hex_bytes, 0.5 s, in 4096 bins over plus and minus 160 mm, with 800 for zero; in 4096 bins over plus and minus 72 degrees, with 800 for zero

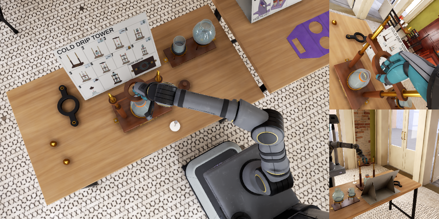R -80 918 280, 0 100 -3, -76 3 65, 11, tips 13 28 104, 19 52 104, 4 51 102. Base. Camera 1210, 0 97 24, 100 0 0

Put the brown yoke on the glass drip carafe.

7EC80BA42800800800FFF800800800800800800800800800800800800
